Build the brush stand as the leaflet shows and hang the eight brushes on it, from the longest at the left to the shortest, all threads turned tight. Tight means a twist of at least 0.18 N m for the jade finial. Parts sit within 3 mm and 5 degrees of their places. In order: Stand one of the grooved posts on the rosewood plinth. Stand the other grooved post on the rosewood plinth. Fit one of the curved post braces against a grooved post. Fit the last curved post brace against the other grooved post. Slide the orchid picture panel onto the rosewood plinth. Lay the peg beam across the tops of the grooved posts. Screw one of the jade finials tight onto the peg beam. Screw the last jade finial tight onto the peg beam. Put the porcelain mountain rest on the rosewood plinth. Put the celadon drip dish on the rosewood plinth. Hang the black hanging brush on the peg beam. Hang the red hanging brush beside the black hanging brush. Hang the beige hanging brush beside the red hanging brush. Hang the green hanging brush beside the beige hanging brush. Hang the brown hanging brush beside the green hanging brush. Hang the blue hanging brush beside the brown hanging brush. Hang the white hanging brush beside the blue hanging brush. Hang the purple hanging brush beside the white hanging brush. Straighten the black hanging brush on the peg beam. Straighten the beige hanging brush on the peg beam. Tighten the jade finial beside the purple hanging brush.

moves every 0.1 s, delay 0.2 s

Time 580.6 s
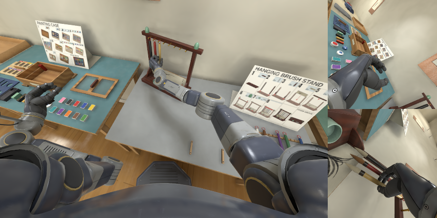C558 R496617426542498591409498542011t514534625i524560626m506560626r490542558l478541553e548594311 L382593337547503588588501453022t515472625i524435625m506435626r490460566l478461560e444635259 E500557

hold
hold
hold
R501497498
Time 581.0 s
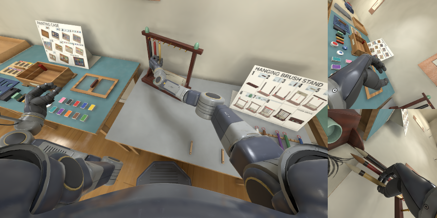C558 R496617426542498591409498542011t514534625i524560626m506560626r490542558l478541553e548594311 L382593337547503588588501453022t515472625i524435625m506435626r490460566l478461560e444635259 E500557

R501496498
R502495498
R502496498499500501500
hold
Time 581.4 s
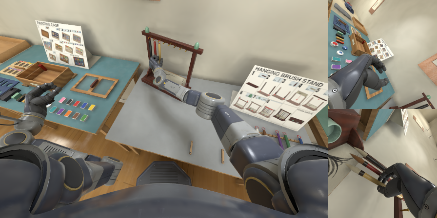C558 R496617425542498591409498542011t514534625i524560626m506560626r490542558l478541553e548594311 L382593337547503588588501453022t515472625i524435625m506435626r490460566l478461560e444635259 E500557

R501500499
R500502499
R500502498
hold
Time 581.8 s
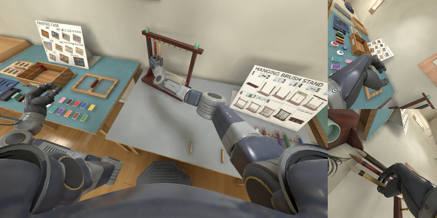C558 R497616425542499591409498542011t514534625i524560626m506560626r490542558l478541553e549594311 L382593337547503588588501453022t515472625i524435625m506435626r490460566l478461560e444635259 E500557

hold
R502500499
hold
hold
